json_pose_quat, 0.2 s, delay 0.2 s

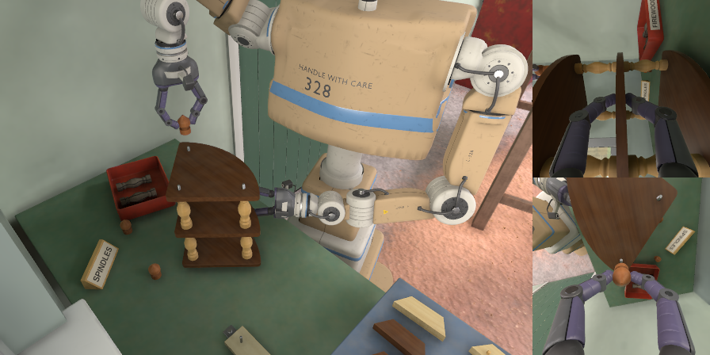R 316 -294 342, 0 0 -100, 82 -57 0, 21, tips 0 -18 146, 0 19 146. L 303 -181 137, 36 -93 1, 0 0 -100, 6, tips 0 11 145, 0 -11 146. Base. Camera 870 202 802, -67 -35 -66, -46 89 0
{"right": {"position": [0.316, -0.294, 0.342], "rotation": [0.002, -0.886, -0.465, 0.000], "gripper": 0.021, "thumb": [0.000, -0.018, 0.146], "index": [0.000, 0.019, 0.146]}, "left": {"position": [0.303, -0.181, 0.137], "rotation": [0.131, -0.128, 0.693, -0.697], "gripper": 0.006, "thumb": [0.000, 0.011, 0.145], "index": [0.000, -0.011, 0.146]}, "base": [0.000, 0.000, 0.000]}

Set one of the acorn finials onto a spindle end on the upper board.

{"right": {"position": [0.316, -0.294, 0.310], "gripper": 0.006, "thumb": [0.000, 0.001, 0.138], "index": [0.000, -0.010, 0.133]}, "left": {"gripper": 0.000, "thumb": [0.000, -0.007, 0.136], "index": [0.000, 0.015, 0.132]}}
